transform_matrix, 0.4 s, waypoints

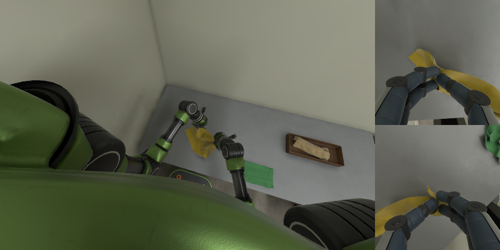R 379 -82 987, 16 0 -99, -76 -64 -13, 0, tips 0 -7 146, 12 6 148, -12 7 147. L 457 56 989, 15 0 -99, -15 -99 -2, 0, tips 0 7 145, 12 -6 146, -12 -5 147. Base. Head 18 66. Camera 89 18 1805, 39 13 -91, 30 -95 0
right matrix: 0.635 -0.755 0.162 0.379 -0.766 -0.643 0.002 -0.082 0.103 -0.125 -0.987 0.987; gripper: 0.000; thumb: 0.000 -0.007 0.146; index: 0.012 0.006 0.148; middle: -0.012 0.007 0.147
left matrix: 0.977 -0.151 0.148 0.457 -0.152 -0.988 -0.002 0.056 0.147 -0.021 -0.989 0.989; gripper: 0.000; thumb: 0.000 0.007 0.145; index: 0.012 -0.006 0.146; middle: -0.012 -0.005 0.147
base: 0.000 0.000 0.000
head: 0.310 1.145

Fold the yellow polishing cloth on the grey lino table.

right matrix: 0.663 -0.724 0.190 0.377 -0.738 -0.674 0.005 -0.083 0.125 -0.144 -0.982 1.021; thumb: 0.000 0.003 0.141; index: 0.012 -0.004 0.143; middle: -0.012 0.001 0.144
left matrix: 0.981 0.016 0.191 0.431 0.016 -1.000 -0.002 0.067 0.191 0.005 -0.982 1.021; gripper: 0.001; thumb: 0.000 -0.003 0.141; index: 0.012 -0.001 0.144; middle: -0.012 0.002 0.144
